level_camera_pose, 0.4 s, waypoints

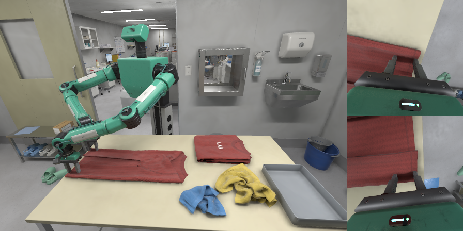R -584 652 902, 1 100 0, -100 1 7, 44. L -601 651 697, 0 100 0, -100 0 7, 46. Base. Camera 679, -2 42 91, 100 4 0
R354663476501600500400501507044 L350663424500600500400500507046 B500500500

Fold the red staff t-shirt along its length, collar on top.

R354665476501600500400501507044 L350665424500600500400500507046
